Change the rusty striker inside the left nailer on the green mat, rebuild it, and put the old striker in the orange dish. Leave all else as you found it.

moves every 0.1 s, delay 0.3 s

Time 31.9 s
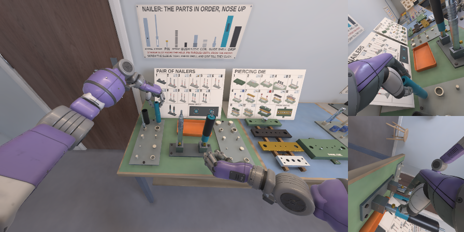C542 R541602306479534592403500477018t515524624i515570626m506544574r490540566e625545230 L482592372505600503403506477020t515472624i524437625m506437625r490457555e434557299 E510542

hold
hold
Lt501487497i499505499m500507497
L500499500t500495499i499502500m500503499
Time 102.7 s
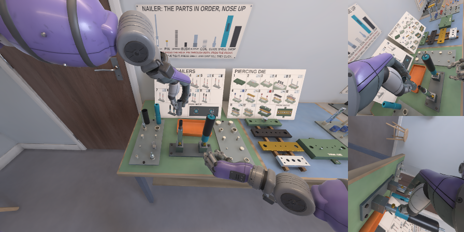C542 R541601306479534592403500477018t515524624i515570626m506544574r490540566e625546229 L507558328500600499426499433010t515465624i524439625m506441625r490457555e416501290 E510542

L462538514500512500500e478526491
L462537514500512500500
L463535513500512500500
L463537513500512501500
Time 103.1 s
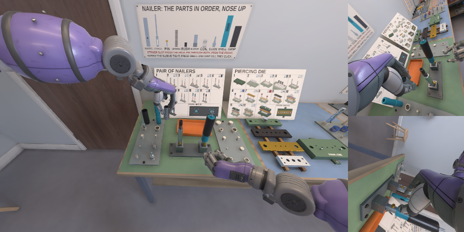C542 R541602306479534592403500477018t515524624i515570626m506544574r490540566e626546229 L493571333500600499416500446010t515465624i524439625m506441625r490457555e406513287 E510542

L463536514501512501500
L463536514501512500500
L465535512501512500500
L472533510500509500500
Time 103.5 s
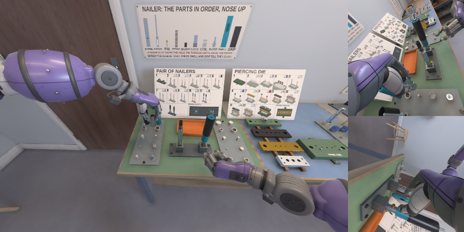C542 R541602306479534592403500477018t515524624i515570626m506544574r490540566e626546229 L478587339500600499408499462010t515465624i524439625m506441625r490457555e401524284 E510542

L482530507500506501500e503512503
L491524503e504507504
L497517501
L499509500501500500500
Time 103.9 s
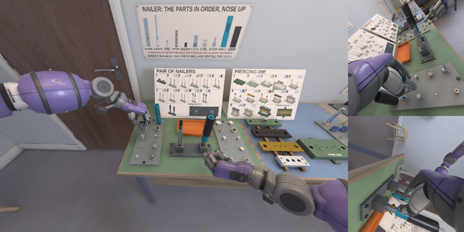C542 R541602306479534592403500478018t515524624i515570626m506544574r490540566e626546229 L465601344500600499403500475010t515465624i524439625m506441625r490457555e400532284 E510542

Lt500490497m500505498
hold
hold
L499501501500500499500t500492498i499505499m500504499
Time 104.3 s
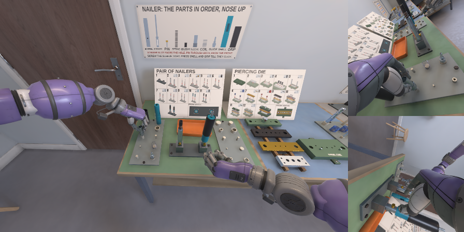C542 R541602306479534592403500478018t515524624i515570626m506544574r490540566e626546229 L463607344499600500403499477010t515465624i524439625m506441625r490457555e401533285 E510542

L498503501t500494498m500503499
L498506500500500499500i499504499
L499509500500500499500t500493498
L499512500
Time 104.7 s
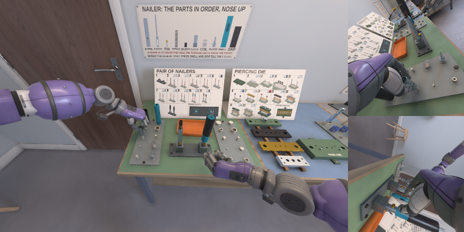C542 R541602306479534592403500478018t515524624i515570626m506544574r490540566e625546229 L463608344500600500403500477010t515465624i524439625m506441625r490457555e401534285 E510542

L500513500
L500512500
L500510500
L500506500
